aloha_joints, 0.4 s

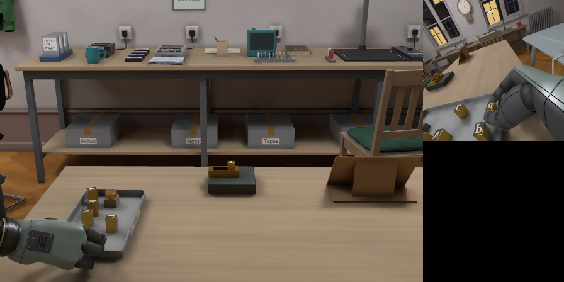R joints 53 18 78 62 -87 -15, 559 -246 38, 24 78 -57, 96 -29 0, 8, tips 19 36 149, 21 74 150, 8 53 89, -13 49 79. Torso joints 613. Base. Camera 825 -1101 550, -3 94 -33, 100 3 -1
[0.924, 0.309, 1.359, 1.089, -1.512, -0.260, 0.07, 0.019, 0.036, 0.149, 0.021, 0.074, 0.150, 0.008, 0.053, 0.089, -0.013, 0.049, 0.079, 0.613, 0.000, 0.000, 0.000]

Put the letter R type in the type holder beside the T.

[0.924, 0.308, 1.401, 1.087, -1.531, -0.223, 0.00, 0.021, 0.055, 0.143, 0.024, 0.056, 0.144, 0.008, 0.052, 0.082, -0.013, 0.049, 0.074, 0.613, 0.000, 0.000, 0.000]
